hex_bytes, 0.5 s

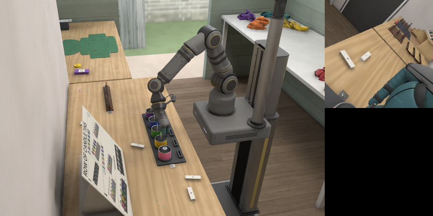R 21 844 1124, 3 100 -5, 22 -5 -98, 0, tips 13 31 105, 14 44 106, 5 36 61. Base. Camera 971, 1 53 85, 100 -1 0

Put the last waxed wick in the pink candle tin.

7F37E19B180B7F87FFFFF800800800800800800800800800800800800
